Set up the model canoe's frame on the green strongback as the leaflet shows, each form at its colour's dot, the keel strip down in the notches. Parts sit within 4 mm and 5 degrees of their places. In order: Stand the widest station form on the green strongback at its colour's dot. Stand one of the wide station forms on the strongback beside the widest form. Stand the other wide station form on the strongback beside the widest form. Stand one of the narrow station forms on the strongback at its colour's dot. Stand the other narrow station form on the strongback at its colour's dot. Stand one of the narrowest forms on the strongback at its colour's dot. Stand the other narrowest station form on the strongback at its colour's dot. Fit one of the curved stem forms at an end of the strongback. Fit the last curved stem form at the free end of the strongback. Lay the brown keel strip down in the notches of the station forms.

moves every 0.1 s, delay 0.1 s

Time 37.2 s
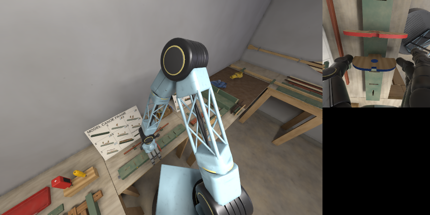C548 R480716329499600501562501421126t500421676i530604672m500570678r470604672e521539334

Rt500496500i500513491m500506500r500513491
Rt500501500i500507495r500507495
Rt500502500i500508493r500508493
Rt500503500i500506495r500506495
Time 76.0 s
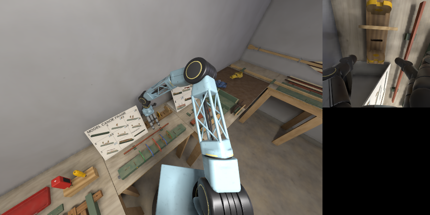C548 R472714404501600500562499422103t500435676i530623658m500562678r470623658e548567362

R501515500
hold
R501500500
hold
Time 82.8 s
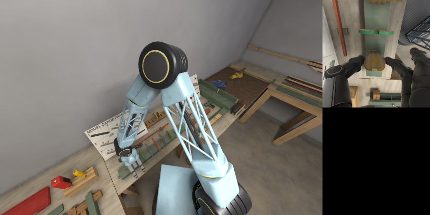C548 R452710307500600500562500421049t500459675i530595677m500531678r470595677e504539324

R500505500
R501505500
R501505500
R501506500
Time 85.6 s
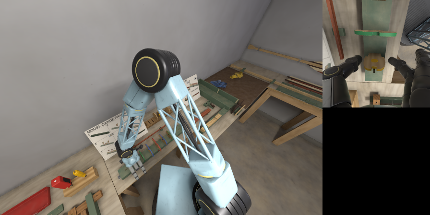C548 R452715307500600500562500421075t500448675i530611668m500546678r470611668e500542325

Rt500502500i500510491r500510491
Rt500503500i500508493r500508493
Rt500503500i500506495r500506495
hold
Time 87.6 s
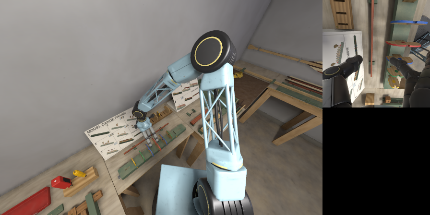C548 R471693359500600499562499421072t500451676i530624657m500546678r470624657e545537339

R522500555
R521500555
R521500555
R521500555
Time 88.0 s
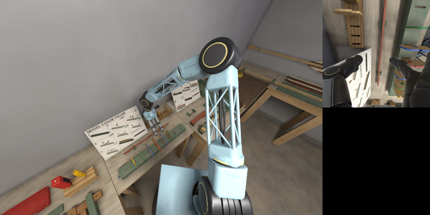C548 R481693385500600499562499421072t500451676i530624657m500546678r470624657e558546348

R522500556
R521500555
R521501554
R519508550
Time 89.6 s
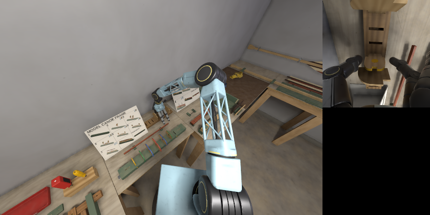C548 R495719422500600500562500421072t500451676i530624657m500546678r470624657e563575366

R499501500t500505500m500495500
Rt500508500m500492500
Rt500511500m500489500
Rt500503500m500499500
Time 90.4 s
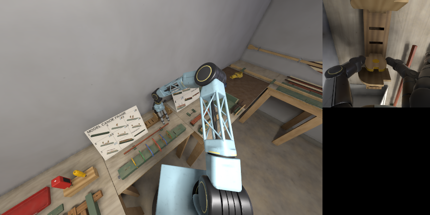C548 R495719422500600500562500421050t500461675i530620661m500534677r470620661e563575367

Rt500528492i500492506m500462486r500492506
Ri500492506m500462486r500492506
Ri500492505r500492505
R500498499i500492505r500492505
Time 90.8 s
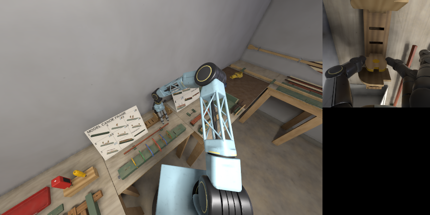C548 R495719422500600500562500421049t500462675i530610668m500534677r470610668e563575366

R500491499i500492505m500461485r500492505
R500481500i500492505r500492505
R500472500i500492504r500492504
R500466499
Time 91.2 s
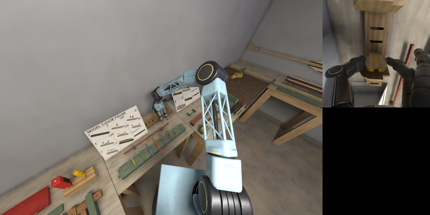C548 R495713422500600500562500421049t500462675i530600674m500534677r470600674e564571364

R500457499i500495502r500495502
R502450496
R510450487
R519457476
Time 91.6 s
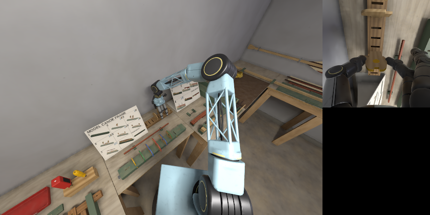C548 R496694420500600500562500421049t500462675i530596676m500534677r470596676e568559357

R527472465
R531487458
R534497454
R535499454
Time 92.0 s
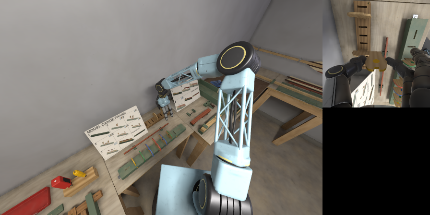C548 R508687404500600501562500421049t500462675i530596676m500534677r470596676e577545345

R535500454
R535500454
R534502455
R533505456
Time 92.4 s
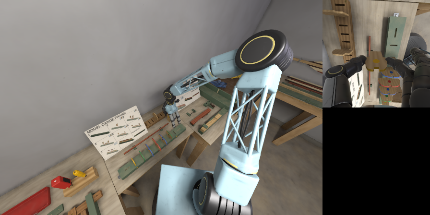C548 R523687385500600501562500421049t500462675i530596676m500534677r470596676e584534332

R529516463e523498489
R523526471e521509503
R515535483e509516515
R507536491499500500500e496516521
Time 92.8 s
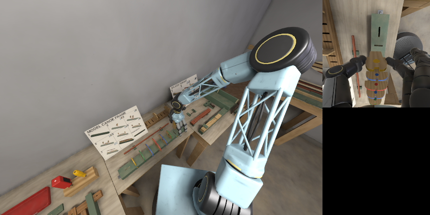C548 R532696373500600500562500421049t500462675i530596676m500534677r470596676e589535331

R501533496e492517522
R500526499e492513518
R501514500e494508510
R500504500e497502503
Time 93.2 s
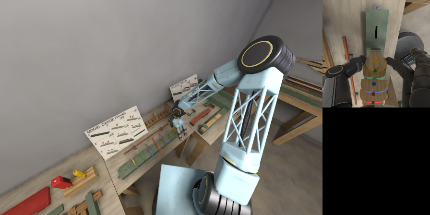C548 R533707372500600499562500421049t500462675i530596676m500534677r470596676e588541338

hold
hold
R500500500
R500502501499500499500
R501504502
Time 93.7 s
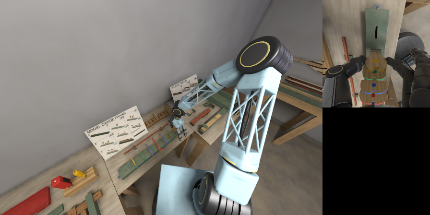C548 R533707372500600500562500421049t500462675i530596676m500534677r470596676e587541339

R502505504498500499500
R502504503498500499500
R501504502
R500505500
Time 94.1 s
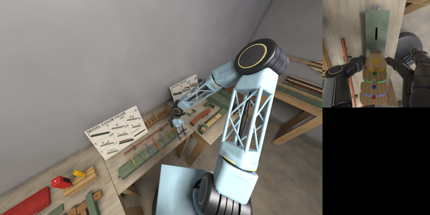C548 R534709373502600497562496421049t500462675i530596676m500534677r470596676e588544341

R500506500
R500505500
R500505500
R500505500
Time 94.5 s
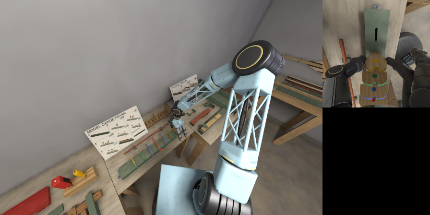C548 R534711373502600497562496421049t500462675i530596676m500534677r470596676e587545343

R500506500
R500506500
R500505500
R500505500
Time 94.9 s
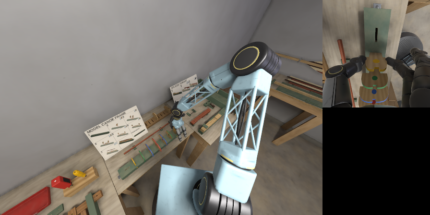C548 R534714373502600497562496421049t500462675i530596676m500534677r470596676e586547344

R500505500
R500505500
R500503500
hold
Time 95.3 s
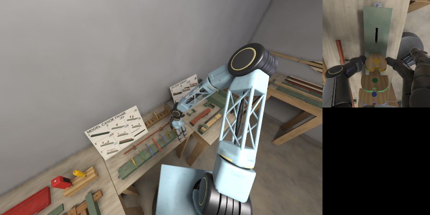C548 R533716374502600497562496421049t500462675i530596676m500534677r470596676e586548346

hold
Rt500521495i500499501m500468490r500499501
Rt500515499i500498501m500474495r500498501
Rt500492506i500497501m500502505r500497501
Rt500462505i500496501m500532506r500496501
Rt500448499i500497501m500554499r500497501
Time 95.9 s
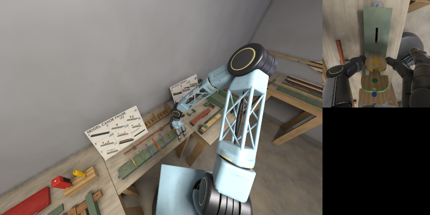C548 R534715374502600497562496421055t500458679i530593677m500536681r470593677e585548346

Rt500455495i500498501m500542498r500498501
Rt500474494m500523495
Rm500511497
hold
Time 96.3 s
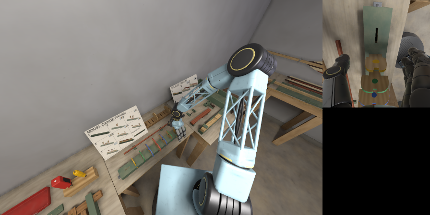C548 R534716374502600497562496421150t500410677i530591678m500584680r470591678e585548346

R500498500t500500499i500498500m500501498r500498500
R500488500t500504499i500494500m500494499r500494500
R500476500t500507500i500491500m500491500r500491500
R499462503500502500500t500509500i500490500m500491500r500490500
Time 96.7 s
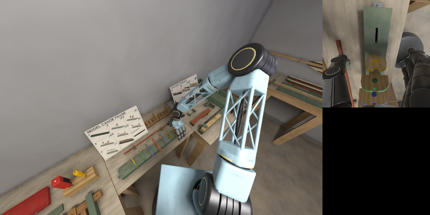C548 R534713373502600497562496421149t500411676i530586678m500584678r470586678e587545342

R498455508499506500500t500510500i500490500m500490500r500490500
R495460518499512500500t500509500i500490500m500490500r500490500
R494471525499517500500t500508500i500490500m500489500r500490500
R493483529499519500500t500507500i500489500m500489500r500489500
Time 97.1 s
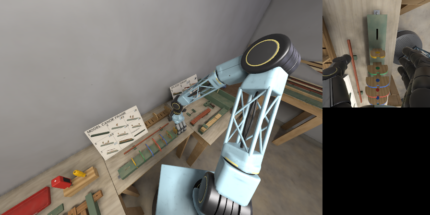C548 R532697378502600497552496415126t500423676i530573678m500571678r470573678e589538335

R493491530499519500500t500507500i500489500m500489500r500489500
R493497529500519500500t500507499i500489500m500489500r500489500
R493499530500519500500t500508499i500489500m500489500r500489500
R493500529500520500500t500508499i500489500m500489500r500489500
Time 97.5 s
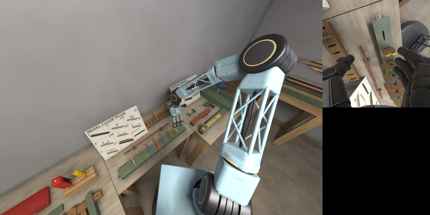C548 R529693390501600495527495404104t500431676i530560678m500558678r470560678e586541338

R493500529500520500500t500509500i500488500m500488500r500488500
R493500529500519500500t500510500i500488500m500488500r500488500
R493500529500519500500t500511500i500488500m500488500r500488500
R494500529500519500500t500511500i500489500m500489500r500489500
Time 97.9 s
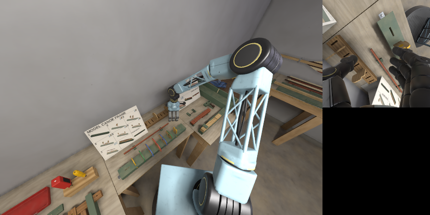C548 R527693401500600494502494400083t500439676i530547678m500546678r470547678e583544343

R494500529500520500500t500510500i500489500m500489500r500489500
R493500529500520500500t500510500i500488500m500488500r500488500
R493500529501519500500t500511500i500488500m500494500r500488500
R493499529501519500500t500512500i500495500m500494500r500495500
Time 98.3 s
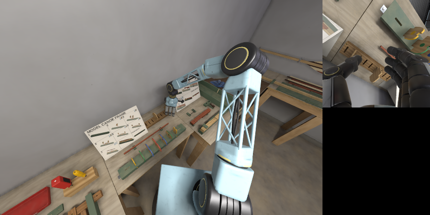C548 R524693413498600494474494404058t500451676i530534678m500532678r470534678e579548348

R494500529500519500500t500512500i500496500m500496500r500496500
R494501529500519500500t500512500i500498500
R493502529500519500500t500508500i500499500m500499500r500499500
R493504527500519500500t500506498i500495499m500496499r500495499
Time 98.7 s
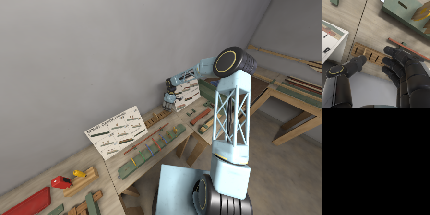C548 R521693426496600495446494416037t500466676i530526678m500526678r470527678e573554353

R494508526500518500500t500501500i500499500m500500499r500499500
R495516525501517499500t500504500
R495525523501515500500t500505499i500498499m500498499r500498499
R496532516501510500500t500514496i500493498m500493499r500493498
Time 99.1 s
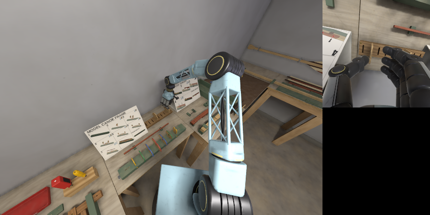C548 R518698437496600495427494432032t500470676i530525678m500525677r470525678e567562360

R499536509501506500500t500501500i500501500m500501501r500501500
R500533503t500498501
R500526500
R501514500
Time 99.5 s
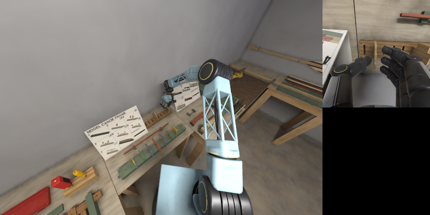C548 R517711440495600496422494438028t500474675i530524678m500524678r470524678e565571364

Rt500499501
R500500500500500500500
hold
hold
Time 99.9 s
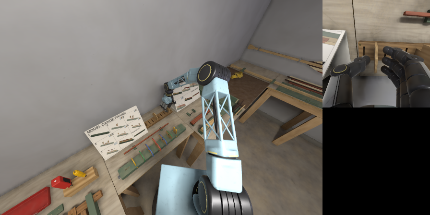C548 R517714441495600496422494438030t500472676i530525678m500525678r470525678e565572365

Rt500502500i500499500m500498500r500499500
R499500501500500501500t500505500i500496500m500495500r500496500
Rt500505500m500495500
Rt500505500i500496500m500495500r500496500
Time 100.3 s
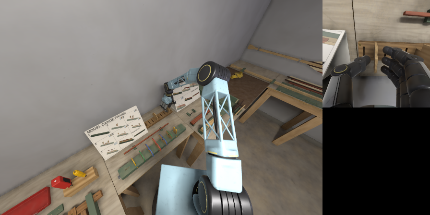C548 R517714441495600496422493438025t500475676i530523678m500523678r470523678e565572365

Rt500505500i500496500m500495500r500496500
Rt500505500i500496500m500495500r500496500
Rt500505500i500496500m500495500r500496500
Rt500505500i500496500m500495500r500496500
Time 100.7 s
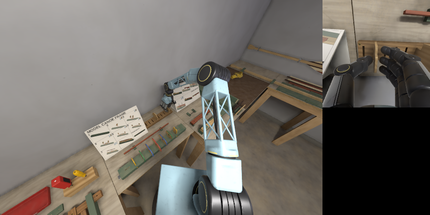C548 R517714441494600496422493438014t500480676i530518678m500517678r470519678e565572365

Rt500505500i500496500m500495500r500496500
Rt500505500i500496500m500495500r500496500
Rt500505500i500495500m500494500r500495500
Rt500501500i500495500m500499500r500495500
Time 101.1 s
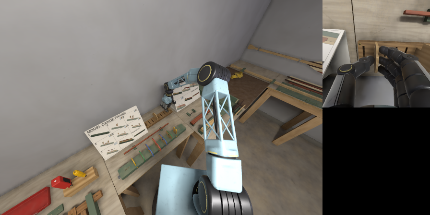C548 R517714441494600496422493438004t500485676i530514678m500512679r470514678e565572365

Ri500495500r500495500
Rt500506498i500498499m500495498r500498499
Rt500516493i500495497m500490496r500495497
Rt500525487i500490495m500486494r500490495
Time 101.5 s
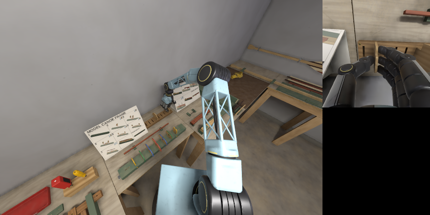C548 R517714441494600496422493438003t500485677i530511678m500511679r470511678e565572365

Rt500527485i500488494m500484493r500488494
Rt500526486
Rt500525487i500488495r500488495
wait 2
R500490500
R500480500
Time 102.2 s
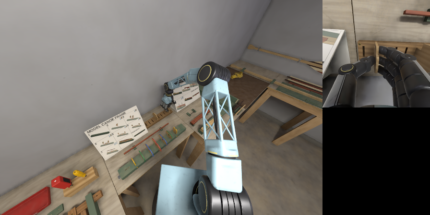C548 R517714441494600496422493438000t500487675i530511677m500510678r470511677e566572365

R500469501
R501465500
R501456499499501500500
R501449496499503500500
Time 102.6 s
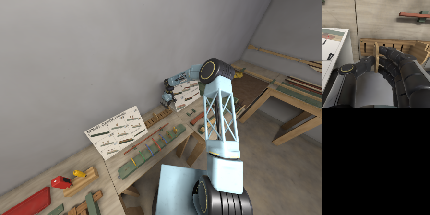C548 R517701441494600496422493438000t500487675i530511677m500510678r470511677e567564360

R505451489499509500500
R510462481498515500500
R513476477498519500500
R513486477497520500500
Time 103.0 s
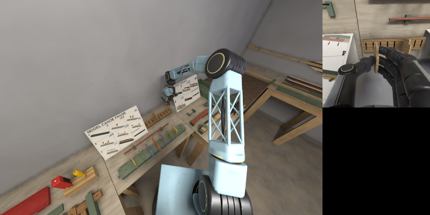C548 R520684436494600496413492451000t500487675i530511677m500510678r470511677e568550351

R512494476497520501500
R512497477498520501500
R513499476498520500500
R512499476498519500500
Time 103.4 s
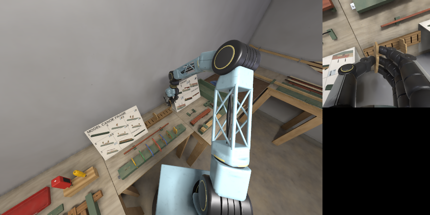C548 R525681426492600496403491478000t500487675i530511677m500510678r470511677e569542344

R512500476497519500500
R513500476497520500500
R513500476498520500500
R512500476498520500500
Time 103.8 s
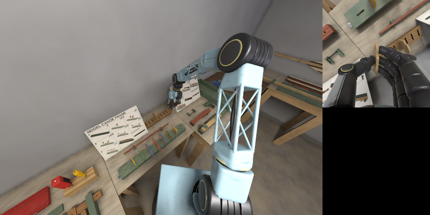C548 R529681417491599495400491502000t500487675i530511677m500510678r470511677e569538339

R512499475498519501500
R513499476498519501500
R513500476498520500500
R512500476498520500500
